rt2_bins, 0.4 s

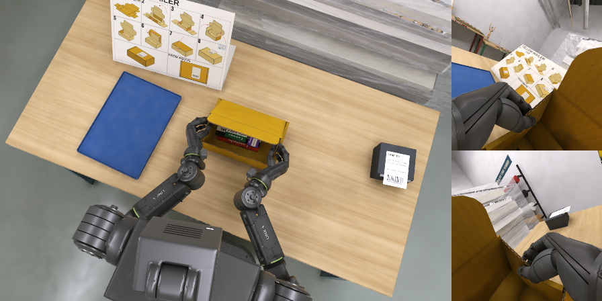R 501 -87 935, 90 34 -27, 36 -93 0, 4, tips 13 31 104, 18 48 105, 3 47 106, -10 44 102, -22 43 92. L 504 147 937, 89 -36 -27, -38 -93 0, 1, tips 12 -30 105, 17 -43 106, 4 -43 105, -10 -44 102, -23 -44 91. Base. Camera 95 -60 2165, 26 9 -96, 37 -93 1

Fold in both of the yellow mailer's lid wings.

0 128 128 128 128 128 128 134 128 115 128 128 146 127 129 145 126 128 140 128 128 145 128 128 128 128 128 128 128 255 128 128 128 128 128 128 128 128 128 128 128 128 128 128 128 128 128 128
